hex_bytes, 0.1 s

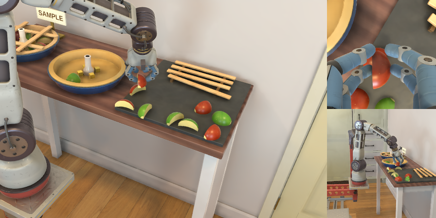R -35 594 995, -1 90 44, 99 -5 12, 13, tips 19 -16 146, 18 13 145, -18 21 147, -18 -21 147. Base. Camera 683, 4 60 80, 100 -7 0

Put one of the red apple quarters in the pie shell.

8626DC817800800800E56800800800800800800800800800800800800800800800
